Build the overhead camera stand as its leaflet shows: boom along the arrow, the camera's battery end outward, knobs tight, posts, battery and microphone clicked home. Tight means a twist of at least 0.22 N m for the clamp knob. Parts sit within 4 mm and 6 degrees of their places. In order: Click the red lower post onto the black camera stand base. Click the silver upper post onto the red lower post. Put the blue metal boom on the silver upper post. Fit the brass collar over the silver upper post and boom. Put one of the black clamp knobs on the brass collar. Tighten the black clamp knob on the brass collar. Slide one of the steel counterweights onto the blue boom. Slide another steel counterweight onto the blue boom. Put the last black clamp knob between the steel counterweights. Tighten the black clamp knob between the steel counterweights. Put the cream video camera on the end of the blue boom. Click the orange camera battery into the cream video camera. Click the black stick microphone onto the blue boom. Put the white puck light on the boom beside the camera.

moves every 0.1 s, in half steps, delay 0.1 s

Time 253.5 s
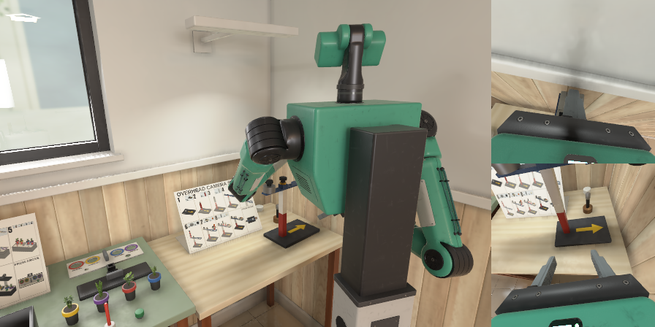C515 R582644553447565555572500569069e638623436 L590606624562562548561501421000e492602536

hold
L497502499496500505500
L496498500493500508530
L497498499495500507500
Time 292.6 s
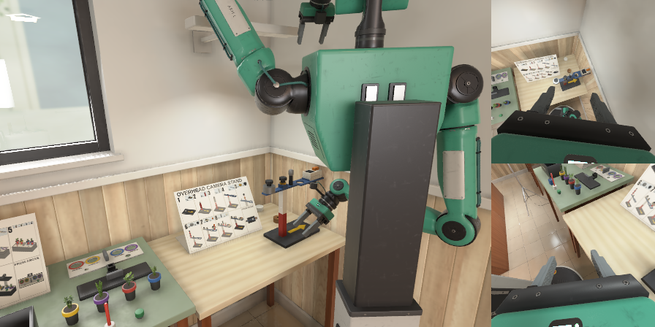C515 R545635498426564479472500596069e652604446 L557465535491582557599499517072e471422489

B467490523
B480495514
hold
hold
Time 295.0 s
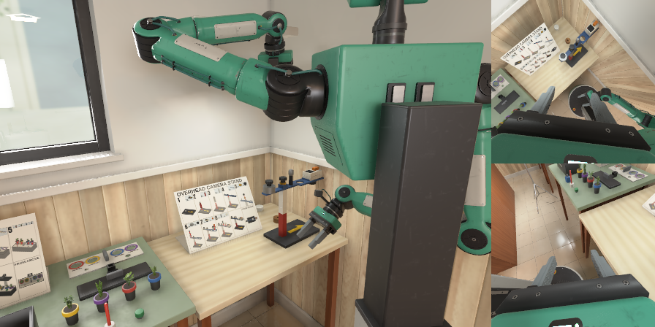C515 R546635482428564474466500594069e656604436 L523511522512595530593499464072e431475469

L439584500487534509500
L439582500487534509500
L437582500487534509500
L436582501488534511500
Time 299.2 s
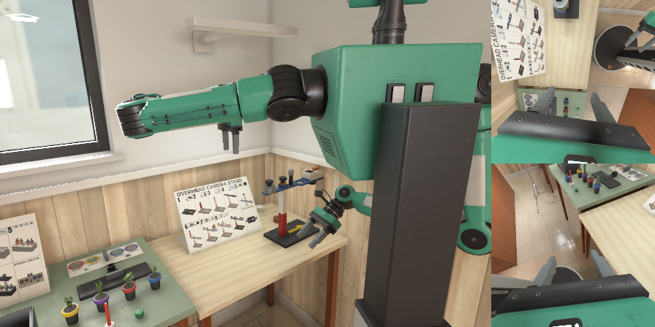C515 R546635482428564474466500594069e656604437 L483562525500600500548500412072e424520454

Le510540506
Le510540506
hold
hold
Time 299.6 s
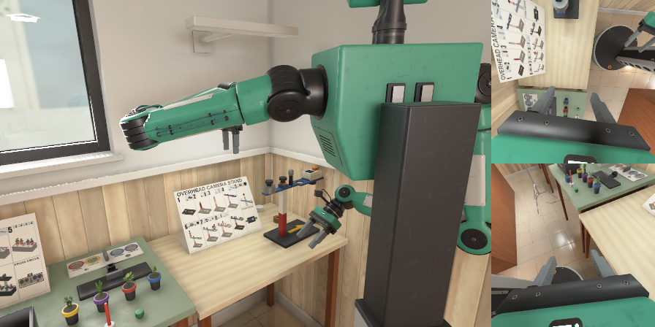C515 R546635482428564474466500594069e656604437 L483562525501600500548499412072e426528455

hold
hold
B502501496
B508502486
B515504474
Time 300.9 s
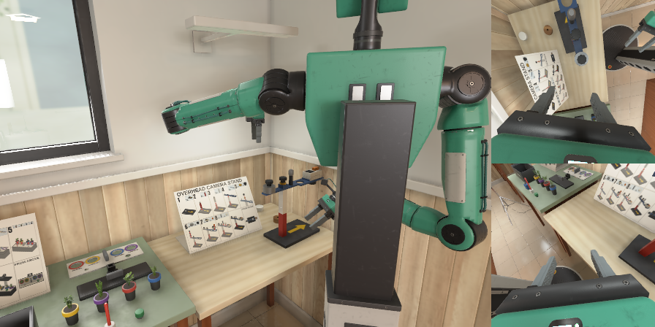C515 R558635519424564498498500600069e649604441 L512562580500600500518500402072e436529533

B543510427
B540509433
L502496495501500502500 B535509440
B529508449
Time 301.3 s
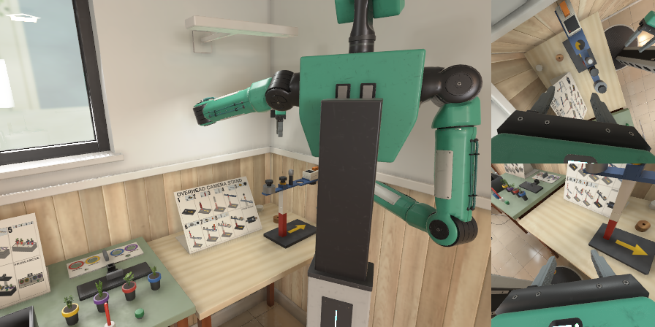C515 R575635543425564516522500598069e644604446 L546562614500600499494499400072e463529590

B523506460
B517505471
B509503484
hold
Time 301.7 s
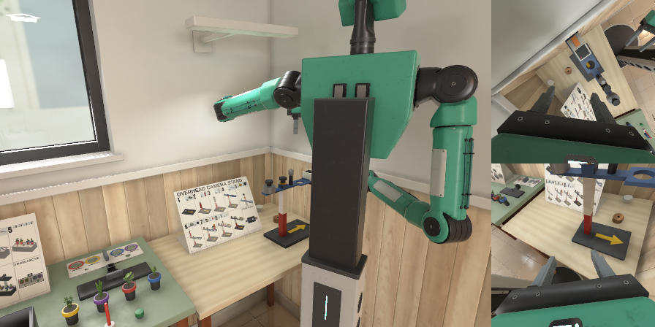C515 R584635552427564524532500595069e643604448 L562562626499600500483499401072e474529606

hold
hold
hold
hold
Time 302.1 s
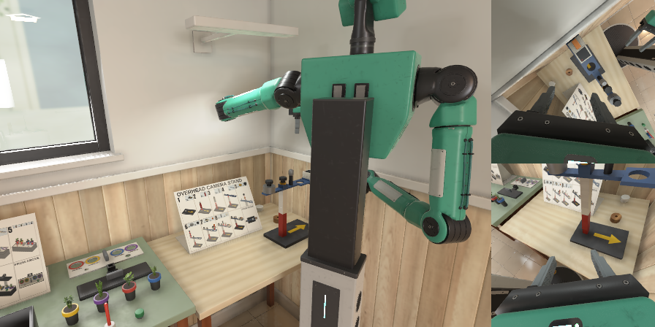C515 R585635552428564525532500595069e642604448 L563562626499600500483500402072e475529608

hold
hold
hold
R500498496 L491520505499506494500
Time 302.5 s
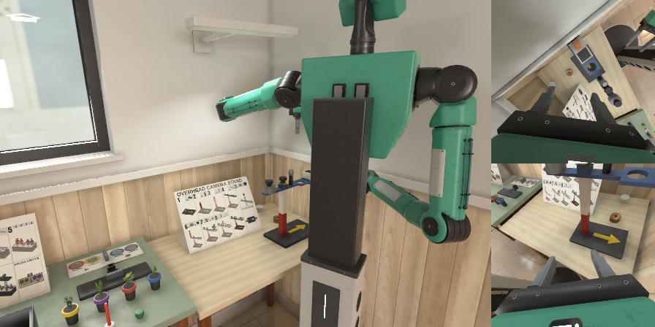C515 R585635553428564525532500595069e642604448 L563562626499600500483500402072e475529608

L481544516499514489500
L472566525497518486500
L469580532495518487500
L467588537498516492500
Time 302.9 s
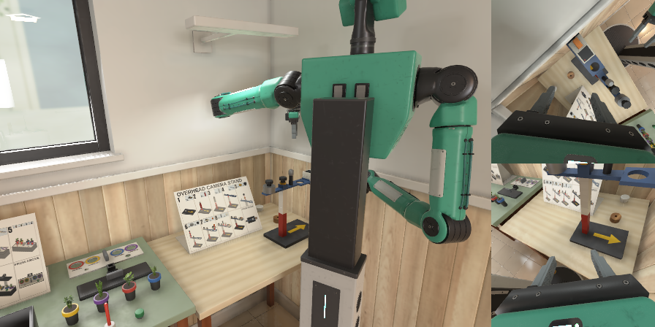C515 R585635553428564525532500595069e642604448 L559573631507600497473499404072e466522601

L466588540500512496500
L466588540502510499500
L468588539503510501500
L467588537502508504500
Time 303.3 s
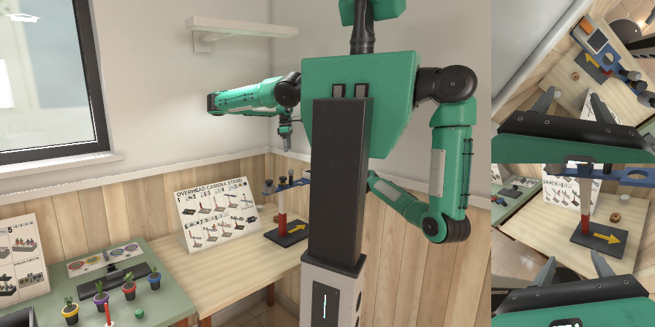C515 R585635553428564525532500595069e642604448 L552593640509599496464500407072e465523599

L465588538502506504500
L466590540503506505500
L466590540505508506500
L465588538505508504500
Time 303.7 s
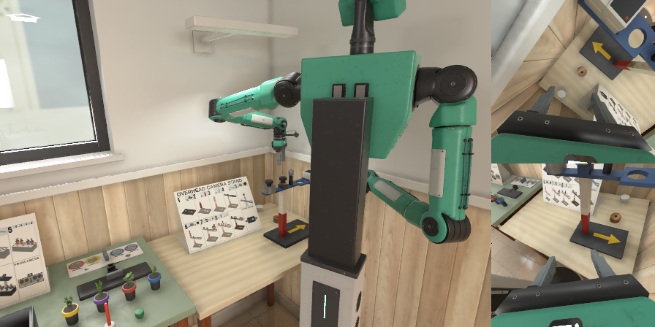C515 R585635553428564525532500595069e642604448 L544614649506600497459499409072e468532599

L465588538503506505500
L464588539503506505500
L461588538505508504500
L460586536504508503500
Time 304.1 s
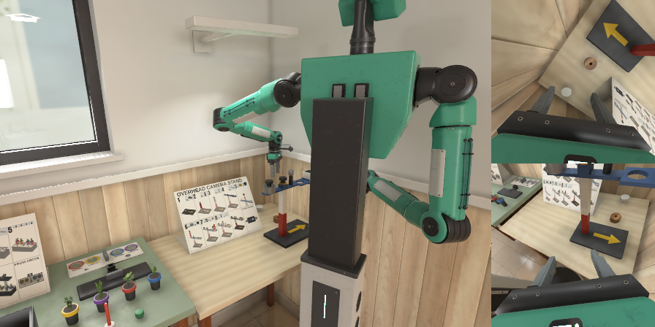C515 R585635553428564525532500595069e642604448 L537631657503600498455499411072e472540600

L456586533504510503500
L454584533504510503500
L450582530502510504500
L449582528501510502500
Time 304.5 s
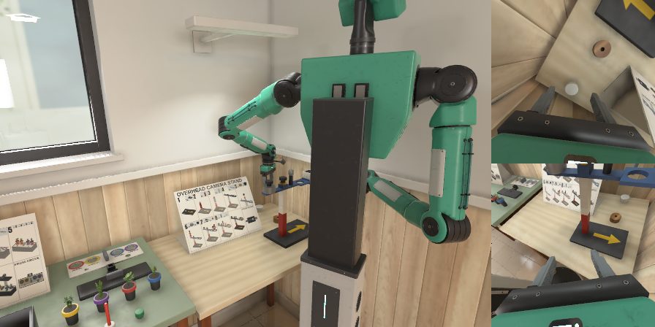C515 R585635553428564525532500595069e642604448 L526653666501600499447500415072e479553600

L453580526503510501500
L467568519503508501500
L482550509
L495524503
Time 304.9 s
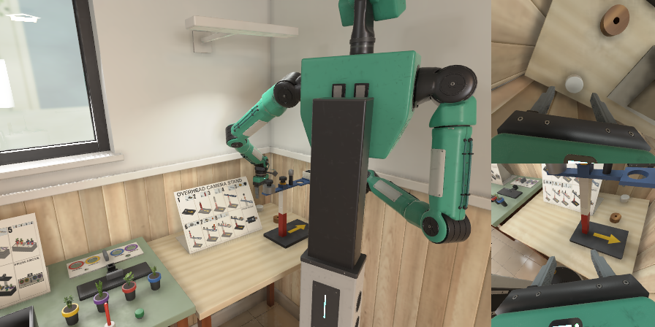C515 R585635553428564525532500595069e642604448 L518668671500600500442500418072e486560600

L500506500
hold
hold
hold
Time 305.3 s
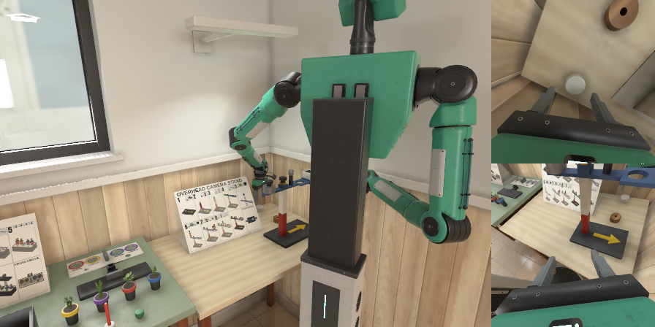C515 R585635553428564525532500595069e642604448 L517672671500600500442500419072e489562600

hold
hold
L502494499
hold
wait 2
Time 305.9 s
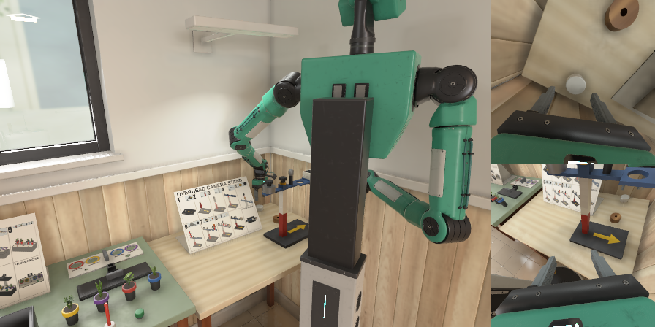C515 R585635553428564525532500595069e642604448 L517672672500600500442500419072e489562600

L495526494
L491552491
L494564492
L496558497500500500500
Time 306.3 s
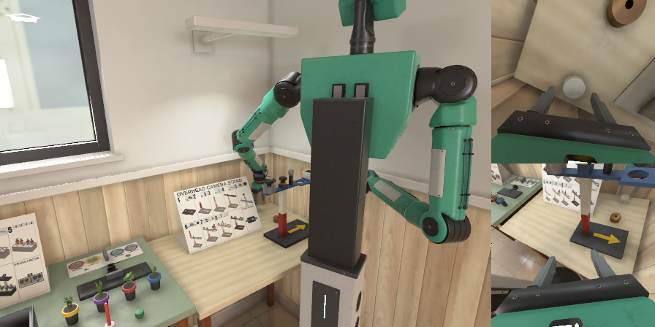C515 R585635553428564525532500595069e642604448 L516681671500600500442500419072e495568600

L501544497
L500524496
L498508496
hold
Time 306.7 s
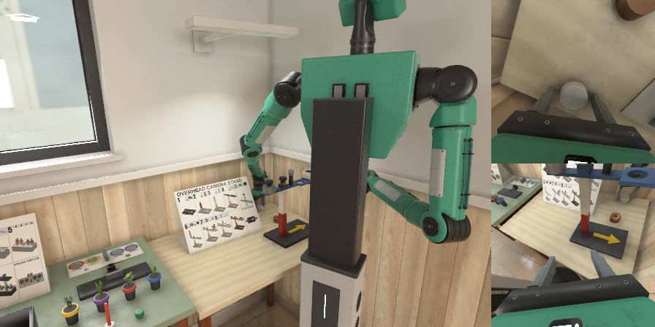C515 R585635553428564525532500595069e642604448 L516688671500600500442500419072e502572601

L501496497
L501496497500500500460
L501496497500502500460
L501496497500500500460
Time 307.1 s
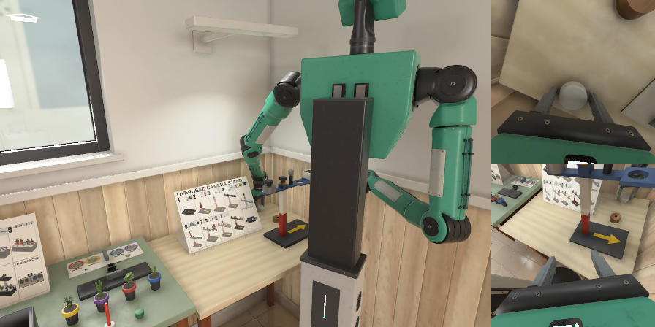C515 R585635553428564525532500595069e642604448 L516688670500600500442500419055e502572601

L501496497500500500490
L501496497500500500490
L501496497500500500490
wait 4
L510470497
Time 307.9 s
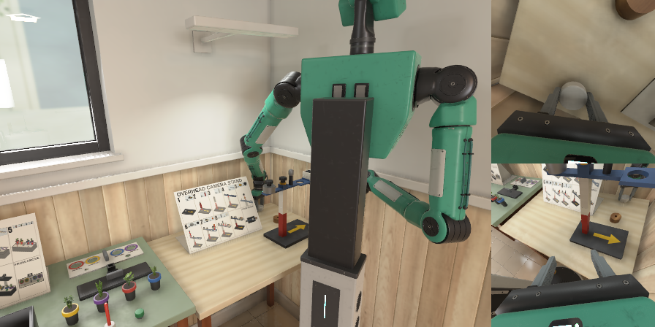C515 R585635553428564525532500595069e642604448 L516688670500600499441500419050e503572601

L521442492502498499500
L533422476502494499500
L545414457500490500500e426454486
L552410449500488500500
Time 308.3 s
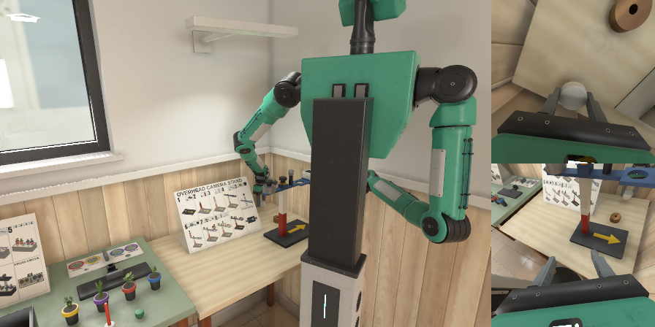C515 R585635553428564525532500595069e642604448 L521676668500600501444501417050e487563599

L554412448499486498500
L553414446497484499500
L552414444498482501500
L550414443500482500500
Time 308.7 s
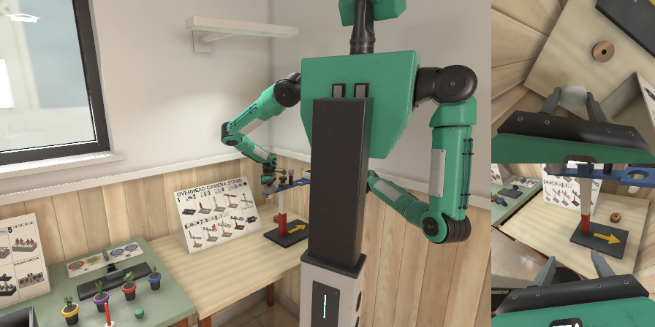C515 R585635553428564525532500595069e643604448 L532657656500600500454500411050e477552597

L549414441499480498500
L545414439499476498500
L542414436500474500500
L541420430500478500500
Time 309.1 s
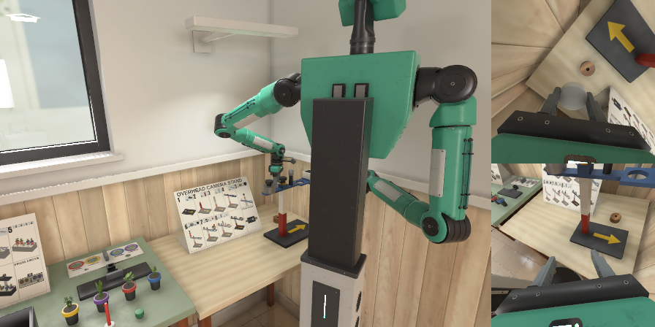C515 R585635553427564525532500595069e642604448 L542639644500600501469501405050e471543597

L541426423498480501500
L541432417498484501500
L541436414500486500500
L541440414500488500500
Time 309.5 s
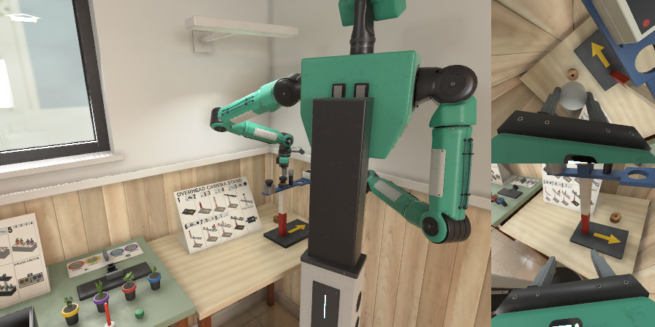C515 R585635553427564525532500595069e642604448 L549626630500600501481501402050e468538597

L541444417500488500500
L533460432500490500500
L523480452
L511492474497498499500
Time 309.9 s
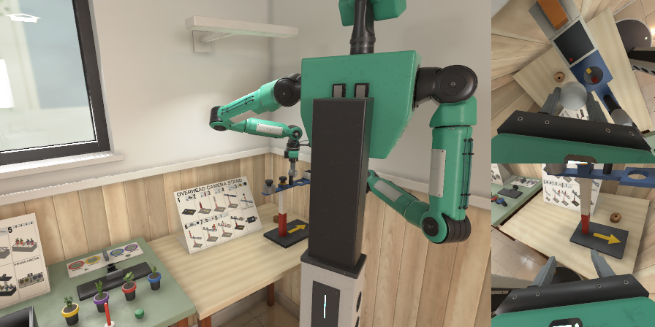C515 R585635553427564525532500595069e642604448 L557615613500600501489501401050e468538597

hold
L501498497500500500500
hold
hold
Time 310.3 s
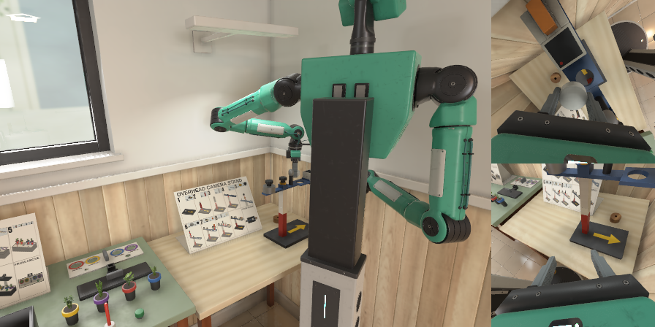C515 R585635553428564525532500595069e642604448 L558614611500600500490500400050e468539597

hold
hold
L500498496
L500500496
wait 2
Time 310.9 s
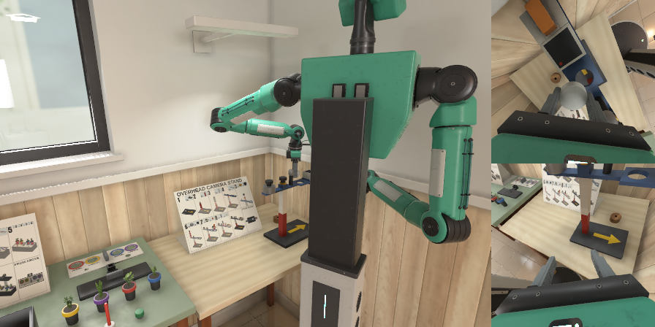C515 R585635553428564525532500595069e642604448 L559614610500600500490500400050e468539596

hold
L517500480
L530502467497500499500
L529510469
L520518478
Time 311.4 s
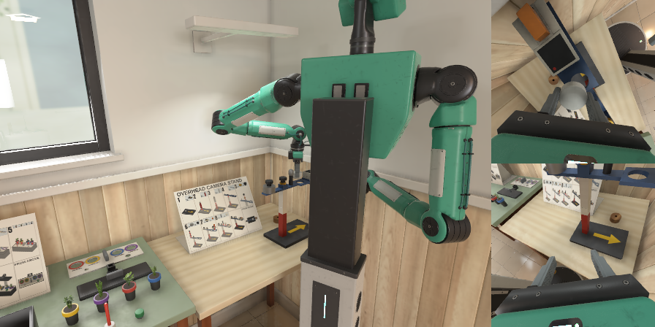C515 R585635553428564525532500595069e642604448 L562615606501600499490499401050e471545596

L509514487
L504504494499500498500
hold
hold
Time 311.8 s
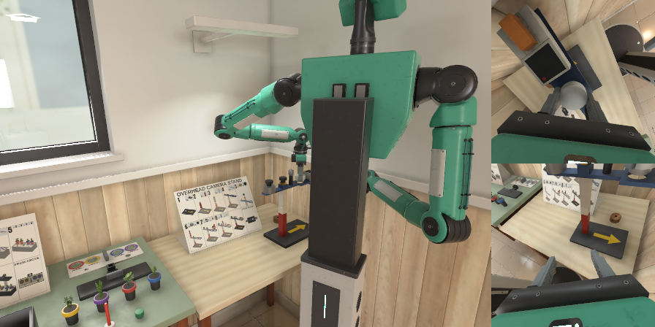C515 R585635553428564525532500595069e642604448 L564617605501600499490499401050e472548596

hold
L500502496
L500506496
L500508496
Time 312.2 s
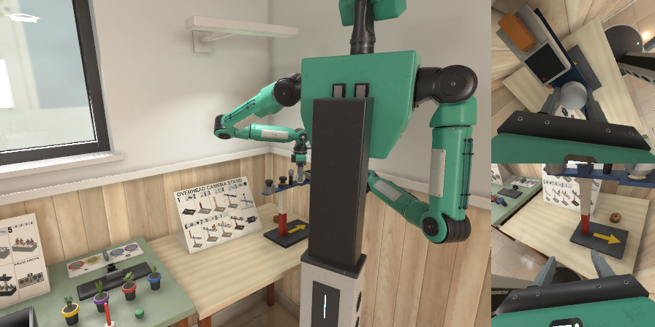C515 R585635553428564525532500595069e642604448 L564618604501600498490498401050e472548596

L501508497501500502500
L501508497
L501508497
L501508497
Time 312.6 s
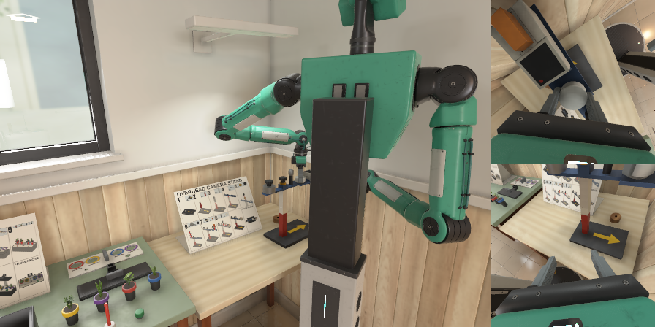C515 R585635553428564525532500595069e642604448 L564620604500600499490499401050e473549595

L501508497
L501510497
L501498497
hold
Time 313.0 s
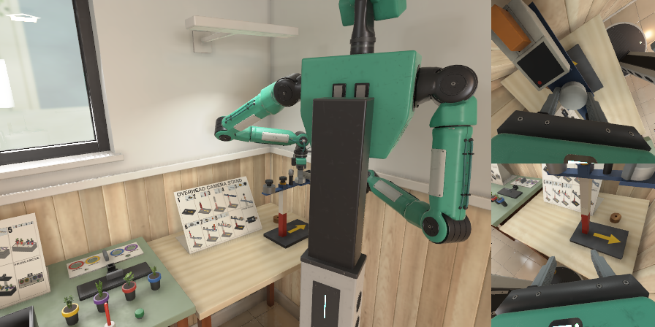C515 R585635552428564525532500595069e642604448 L564622604500600499490499401050e473550595

hold
hold
hold
hold
L501498497500500500513
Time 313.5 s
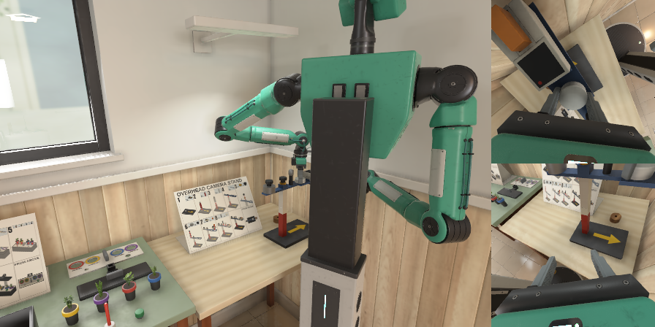C515 R585635553428564525532500595069e642604448 L564622604500600499490499401050e473550595

hold
hold
hold
hold
L500482496
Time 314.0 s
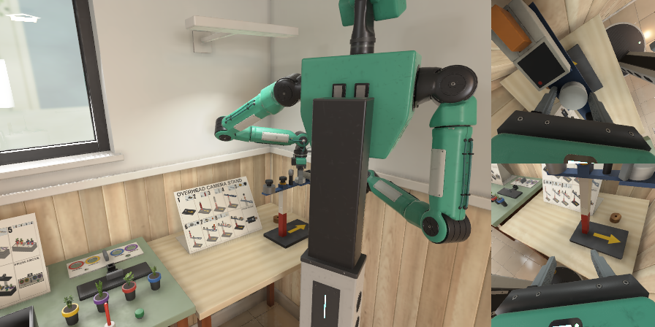C515 R585635553428564525532500595069e642604448 L564622604500600499490499401063e473550595

L500456496
L503430496
L507412496
L523406493499500503500
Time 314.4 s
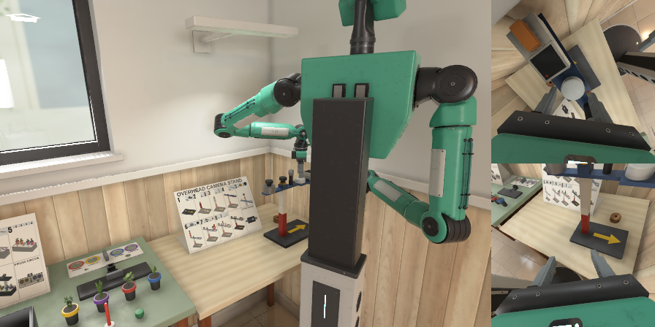C515 R585635553428564525532500595069e642604448 L565608604501600499490499401063e472545598

L545412486500500504500
L556418478500500504500
L552420469e567526542
L535430467500500500500e545490544
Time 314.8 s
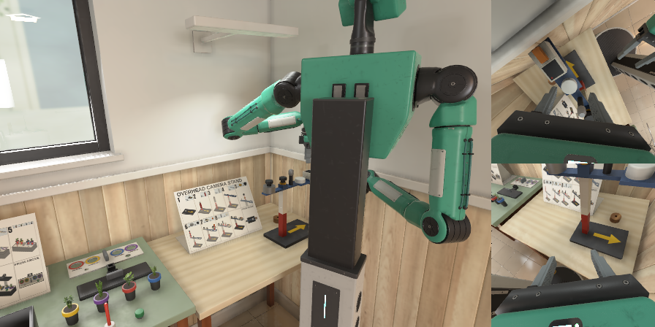C515 R585635553428564525532500595069e642604448 L575590600498600499490498401063e484551605

L515442468500500496500e517466534
L502462477e500470518
L498484487
hold
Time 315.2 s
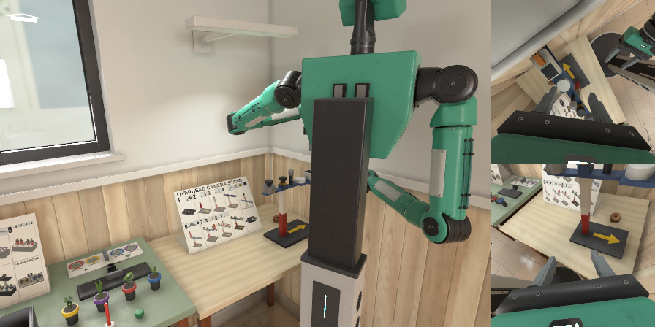C515 R585635553428564525532500595069e642604448 L577582596500600499490499401063e486546610

hold
hold
hold
hold
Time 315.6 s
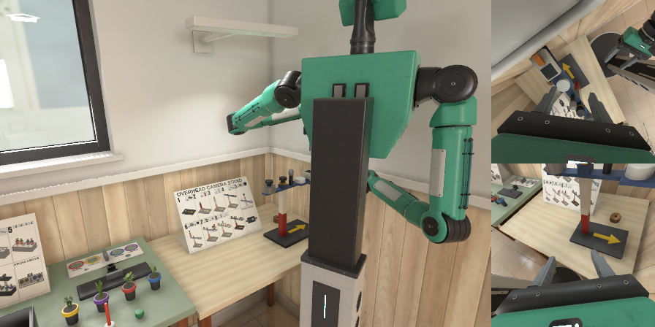C515 R585635553428564525532500595069e642604448 L577582596500600498490498401063e487546610

hold
hold
hold
hold
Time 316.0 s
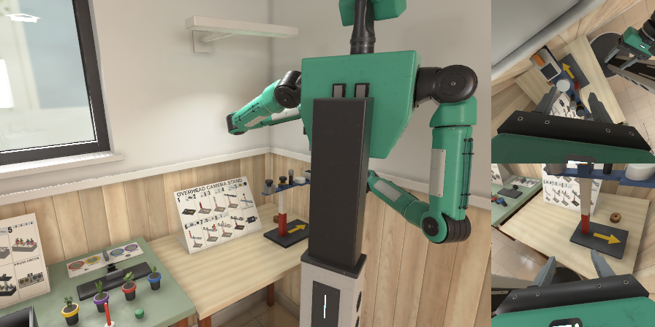C515 R585635553428564525532500595069e642604448 L577582596500600498490499401063e486546610

hold
hold
hold
hold
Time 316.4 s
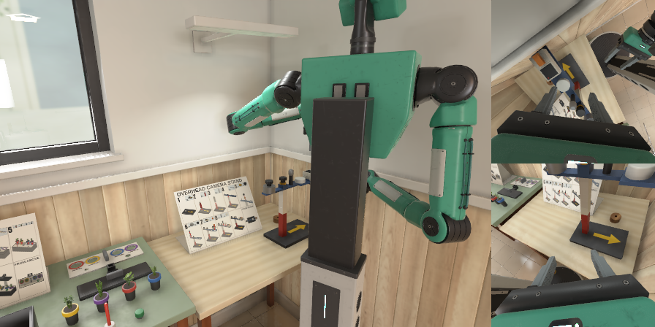C515 R585635553428564525532500595069e642604448 L577582596500600498490499401063e486546610

hold
hold
hold
hold
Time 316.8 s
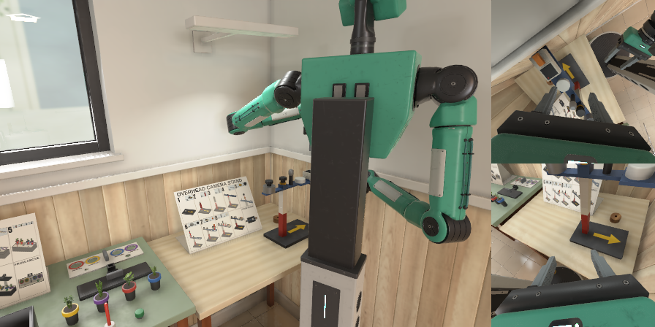C515 R585635553428564525532500595069e642604448 L577582596500600498490499401063e486546610

done
